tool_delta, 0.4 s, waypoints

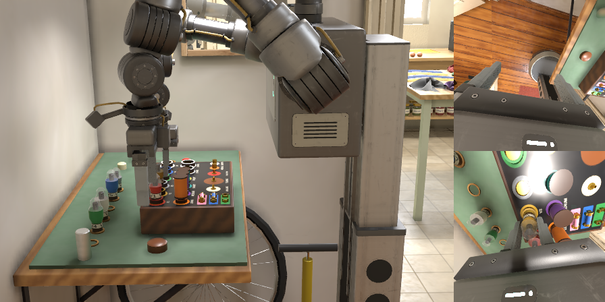R -189 495 1480, 0 100 0, 100 0 0, 31. L -151 370 1021, 0 100 0, -1 0 100, 110. Base. Camera 644, 0 29 96, 100 2 0

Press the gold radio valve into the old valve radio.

R501500513500500499490 L500500500 B500500500
